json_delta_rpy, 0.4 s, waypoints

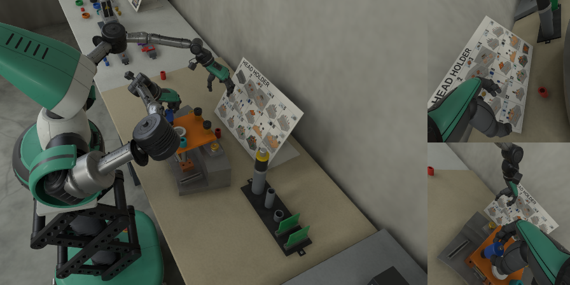R 384 131 247, 1 0 -100, 90 45 1, 23, tips 14 27 124, 24 65 125, 5 66 125, -10 42 56, -22 42 51. L 633 278 173, 0 0 -100, -81 58 0, 68, tips 15 -5 124, 24 -89 126, 6 -88 126, -10 -40 66, -21 -38 59. Base. Camera 277 -881 1168, 18 65 -74, 96 -28 -1

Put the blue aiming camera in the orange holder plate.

{"right": {"position": {"x": 0.8, "y": 0.0, "z": -6.6}, "grip": 0.08, "thumb": {"thumb_x": 3.1, "thumb_y": 29.5, "thumb_z": -11.4}, "index": {"index_x": -2.7, "index_y": -15.7, "index_z": -5.8}, "middle": {"middle_x": 0.9, "middle_y": -16.0, "middle_z": -7.0}, "ring": {"ring_x": -0.9, "ring_y": -0.2, "ring_z": 0.0}, "little": {"little_x": 0.4, "little_y": -0.1, "little_z": 0.2}}, "left": {"thumb": {"thumb_x": 0.0, "thumb_y": -0.4, "thumb_z": 0.0}, "index": {"index_x": 0.0, "index_y": 0.1, "index_z": 0.0}, "middle": {"middle_x": 0.0, "middle_y": -0.4, "middle_z": -0.7}, "ring": {"ring_x": -0.1, "ring_y": -0.3, "ring_z": -0.5}, "little": {"little_x": 0.2, "little_y": 0.0, "little_z": 0.1}}, "base": {"forward": 0.1, "left": -0.1, "turn_left": 0.0}}
